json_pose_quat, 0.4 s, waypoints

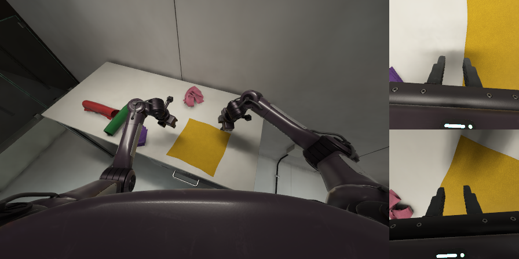R 553 -161 995, 26 9 -96, -97 -1 -26, 32. L 554 133 999, 22 -13 -97, -50 -87 0, 31. Base. Head 0 58. Camera 127 -4 1641, 52 0 -85, 0 -100 0
{"right": {"position": [0.553, -0.161, 0.995], "rotation": [0.124, -0.708, 0.693, -0.062], "gripper": 0.032}, "left": {"position": [0.554, 0.133, 0.999], "rotation": [0.035, 0.958, -0.255, 0.125], "gripper": 0.031}, "base": [0.000, 0.000, 0.000], "head": [0.000, 1.013]}

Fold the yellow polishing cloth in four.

{"left": {"rotation": [0.036, 0.958, -0.255, 0.125]}, "base": [0.003, -0.015, 0.009], "head": [0.000, 1.012]}
